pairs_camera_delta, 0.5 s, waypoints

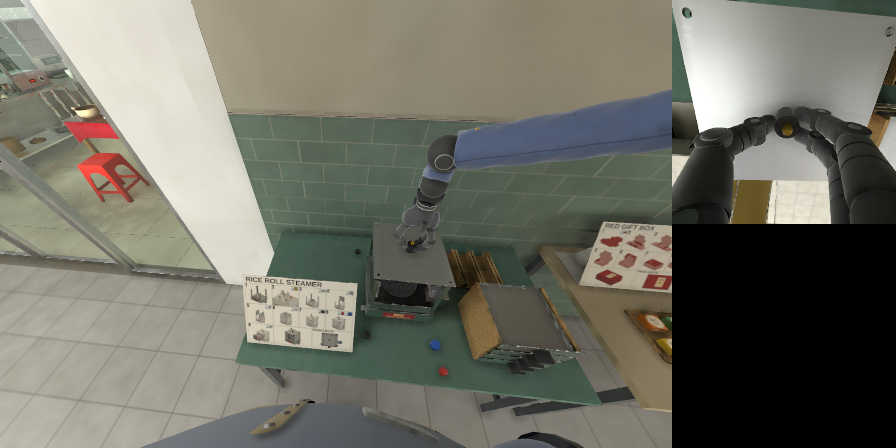R 272 74 812, -1 70 71, 100 7 -6, 20, tips 0 -21 175, 15 21 178, -15 21 178. Base. Camera 977, 0 -70 -72

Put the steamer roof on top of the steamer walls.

position x=+0 y=+6 z=+7 grip=-15 thumb thumb_x=+0 thumb_y=+27 thumb_z=-13 index index_x=+0 index_y=-23 index_z=-10 middle middle_x=+0 middle_y=-23 middle_z=-9 | base forward=+0 left=+0 turn_left=+0.0
